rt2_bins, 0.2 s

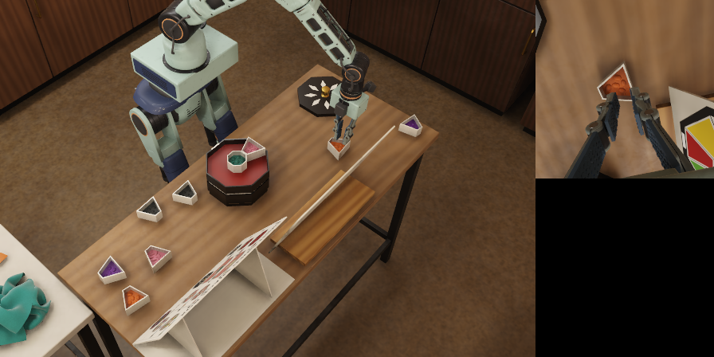R 535 171 89, -2 -1 -100, 100 3 -2, 20. Base. Camera 1196 -950 1479, -41 47 -78, 75 66 1

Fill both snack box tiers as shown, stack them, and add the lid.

0 132 133 121 128 129 138 218 128 128 128
